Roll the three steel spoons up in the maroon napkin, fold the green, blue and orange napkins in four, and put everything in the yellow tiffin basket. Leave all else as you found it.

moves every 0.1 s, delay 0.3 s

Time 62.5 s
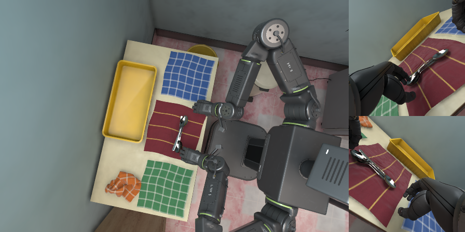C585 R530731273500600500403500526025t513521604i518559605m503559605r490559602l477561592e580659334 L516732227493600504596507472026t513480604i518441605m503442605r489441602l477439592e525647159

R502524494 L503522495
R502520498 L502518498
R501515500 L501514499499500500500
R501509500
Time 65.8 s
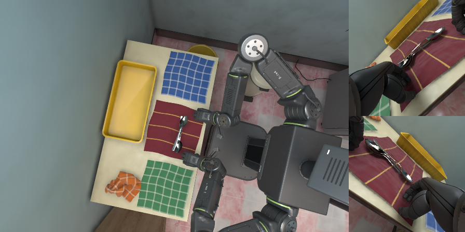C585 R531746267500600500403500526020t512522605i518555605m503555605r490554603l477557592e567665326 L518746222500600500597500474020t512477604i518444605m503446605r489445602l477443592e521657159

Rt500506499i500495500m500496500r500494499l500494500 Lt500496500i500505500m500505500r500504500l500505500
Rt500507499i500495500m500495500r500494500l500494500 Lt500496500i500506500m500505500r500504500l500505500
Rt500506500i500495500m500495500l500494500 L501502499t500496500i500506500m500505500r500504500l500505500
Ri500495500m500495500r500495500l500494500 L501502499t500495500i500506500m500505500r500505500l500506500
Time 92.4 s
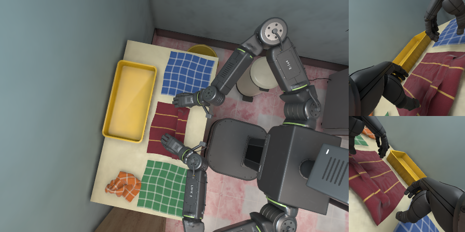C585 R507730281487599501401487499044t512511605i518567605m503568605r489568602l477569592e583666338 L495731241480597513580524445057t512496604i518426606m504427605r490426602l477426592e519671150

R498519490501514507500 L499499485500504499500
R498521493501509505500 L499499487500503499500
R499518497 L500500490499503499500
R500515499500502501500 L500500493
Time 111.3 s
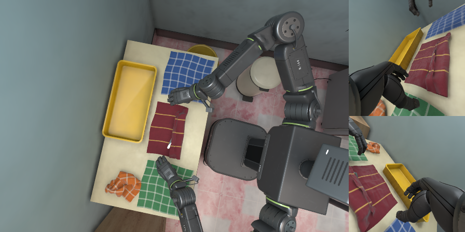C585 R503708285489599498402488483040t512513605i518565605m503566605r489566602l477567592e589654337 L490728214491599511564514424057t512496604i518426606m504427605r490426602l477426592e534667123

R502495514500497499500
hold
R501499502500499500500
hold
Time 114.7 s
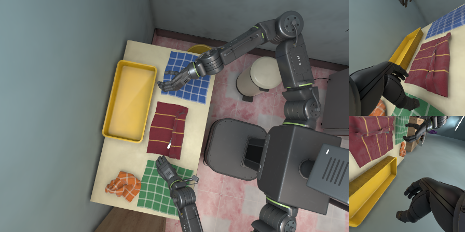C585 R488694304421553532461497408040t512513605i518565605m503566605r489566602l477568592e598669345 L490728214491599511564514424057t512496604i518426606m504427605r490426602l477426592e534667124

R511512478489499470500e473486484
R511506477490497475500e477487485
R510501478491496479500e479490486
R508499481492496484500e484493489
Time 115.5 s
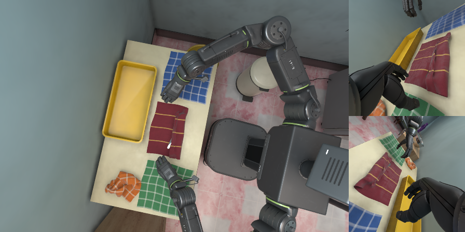C585 R495706292474596513455500410040t512513605i518565605m503566605r489566602l477568592e583662337 L490728214491599511564514424057t512496604i518426606m504427605r490426602l477426592e534667124

hold
R501499500
hold
hold
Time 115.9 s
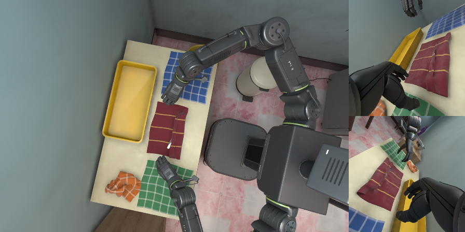C585 R496706289481598509458500409040t512513605i518565605m503566605r489566602l477568592e581661335 L490728214491599511564514424057t512496604i518426606m504427605r490426602l477426592e534667123

R499504498500499501500t500503500i500497500m500497500r500497500l500498500 L498499502499504500500t500496500i500502500m500503500r500503500l499501500
R496509496500498501500t501506499m500499500l500497500 L495498505497508501500t500490500i500508500m500509500r500509500l499507500
R492516494500497502500t500502500i500499500m500498500l500499500 L490496508496513502500t500489500i500511500m500510500r500511500l499508499e492495513
R489520492500496503500t500505499i500498500l500499500 L487495510495516504500t500495500i500506500m500505500r500505500e490498515
R488523491500495503500t501511498i500494499m500496499 L485494511494519505500t500497500i500505500m500503500r500503500l500500499e489500516
R488524490500494504500t500499500i500499500m500499500 L485494512494520505500t500498500i500502500l501500500
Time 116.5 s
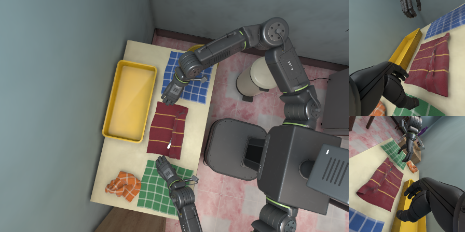C585 R496707289480598509459500409036t513515604i518563605m503564605r489564602l477566592e580662335 L490728214491599510561513422050t512492604i518429606m504430605r490429602l477430593e533666124

R488525490500494504500i500502500 L485495513495521506500t501490498i500506499m500504499r500502500
R488525491500495504500 L485497513495521506500t500499500i500501500m500501500r500501500l500501500
R488525491501495503500 L485498514496521507500
R488525491501495503500 L485500514496521507500i500498500
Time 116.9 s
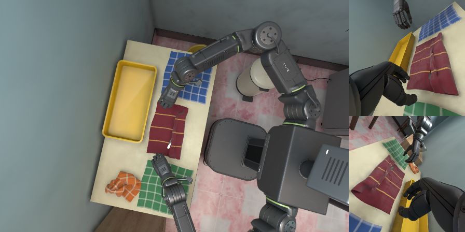C585 R491714286477597508464499407025t513522603i518559605m503561605r489563602l477565592e576666334 L485727217488599505545510411036t512485604i518437606m504436605r490436602l477435592e530665129

R488525491500495503500e485514490 L486503515497521507500
R488525492500496503500 L486506516497520508500
R488526494500497503500 L487510517497520508500
R488526494500498502500 L487513518498520508500
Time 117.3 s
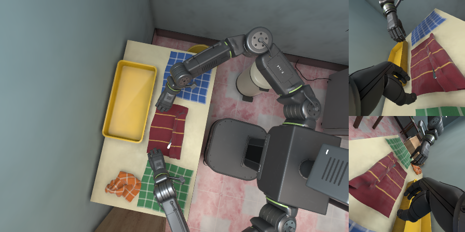C585 R487723283473596507469498405034t513516604i518563605m503562605r489563602l477565592e571671331 L479726222483598504522507403033t512483604i518438605m504438605r490437602l477436592e526667135

R488526495 L486520518498519508500e487520526
R489526496500499501500 L485525517499517507500
R491525497 L486528513499513506500
R492522498 L488528508
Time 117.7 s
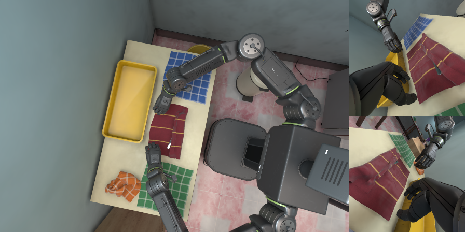C585 R483731281471595505473497404034t513516604i518563605m503562605r489563602l477565592e567676328 L474729227476597505499505400034t512484604i518438605m504438605r490437602l477436592e522673141

R494517499 L491524504
R496512499 L494518502
R498507499 L497511501
hold
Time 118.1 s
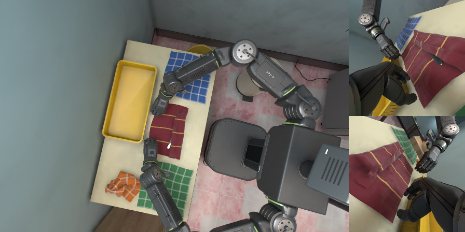C585 R479740280470595505474497403034t513516604i518563605m503562605r489563602l477565592e564681325 L469738232471595508482503402034t512484604i518438605m504438605r490437602l477436592e519680148

hold
hold
hold
R500500502500499500500t500501500r500498500l500497500 L499500497t500498500i500501500m500501500r500503500l500502500
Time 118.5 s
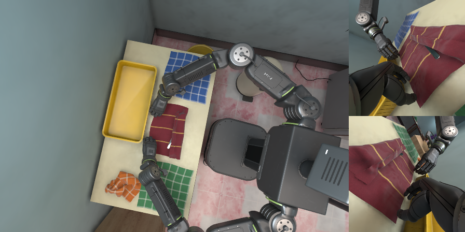C585 R477743280470595505474497403034t513516604i518563605m503562605r489563602l477565592e562684324 L467743233470595508482503402034t512484604i518438605m504438605r490437602l477436592e518684150

R500501504499497501500t500507499i500497500m500499500 L497501495t501490498i500504499m500503499
R499502506499496501500t500502500i500499500m500498500l500499500 L496502493t500497500i500501500m500501500r500502500
R499503506499496500500t500504500i500498500l500499500 L496503493501500500500t501491498i500504499m500503499
R499504505499497500500t501511498i500494499m500496499 L496503494t500503501i500500501m500500501
R499506504t500501500i500499500m500499500 L497505495
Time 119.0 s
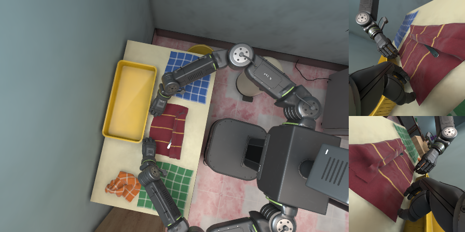C585 R477743280469595504476497403030t513519604i518561605m503562605r489561602l477563592e562684324 L467743232470595508482503402026t513479604i518440605m504439605r490439602l477437592e519684150

R500507502t500496501 L498506496
R500506501 L500507498
R501504500 L501505499
Rt500498500m500501500
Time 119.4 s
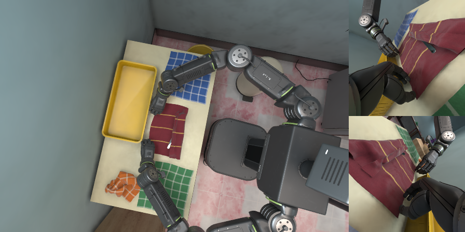C585 R476745282469595502479495402022t513524603i518558605m503559605r489561602l477562592e562687323 L465745230470595509482503402027t513480604i518440606m504440606r490439602l477437592e519686149

Rt500498500 Lt500501500
Rt500497500
hold
hold
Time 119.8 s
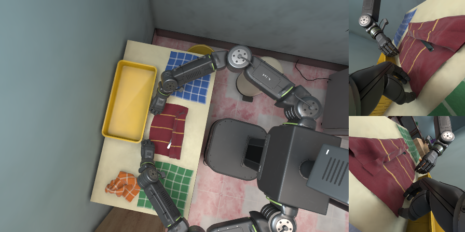C585 R476746282469595502479495402027t512520604i518560605m503560605r489561602l477562592e562688323 L465746230470595509482504402028t512481605i517440606m504439606r490439602l477437592e519687149

Rt500503500i500497500m500496500r500495500l500496500 Lt500495500i501506500m500506500r500505500l500505500
hold
Ri500496500m500496500r500494500l500495500 Li500507500m500506500r500505500l500505500
Rt501503500i500496500m500496500r500494500l500495500 Lt500496500i500508499m499506499r500505500l500505500
Rm500496500r500494500l500495500 Lt500496500i500509499m499506499r500505500l500505500
Rt500503500i500495500m500496500r500494500l500494500 Lt500496500i500509499m500506500r500505500l500505500
R501502501i500495500m500496500r500494500l500494500 Lt500496500i500508499m500505500r500505500l500505500
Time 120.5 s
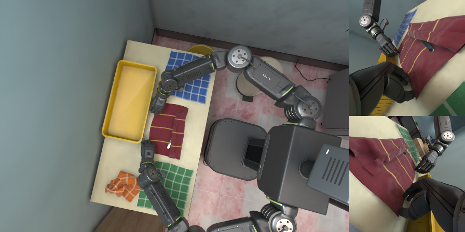C585 R476746282469595502479495402024t512522604i518559605m503557605r489557602l477559592e562688323 L465746230470595509482504402021t512477604i517442606m504445606r490444602l477442592e519687149

Rt500503501i500494500m500496501r500494500l500494500 Lt500496500i501508499m500505500r500505500l500505500
Rt500503500i500493499m500495500r500494500l500494500 Lt500495500i501508499m500506500r500506500l500505500
Rt500504500i500492499m500495500r500494500l500494500 L500503499t500495500i500508499m500505500r500506500l500505500
Rt500505500i500492499m500494500r500494500l500494500 Lt500495500i500509499m500506500r500506500l500505500
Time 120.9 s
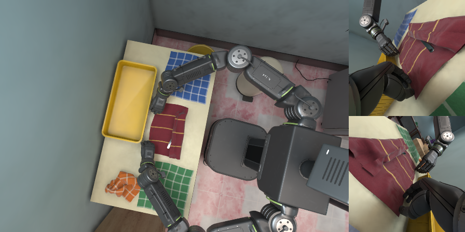C585 R476746282469595502479495402017t512525604i518557606m503552605r489548603l477551592e562688323 L465746230470595510482504402009t513472605i517448606m503452606r490450602l477449592e519687149

Ri500493499m500495500l500495500 Lt500495500i500509498m500505500r500506500l500505500
Rt500504500i500492499m500494500r501497499 Lt500495500i500510497l500505500
Rt500505500i500493499m500494499 Lt500494499
Rt500505500i500493499 Li499504499m501502499
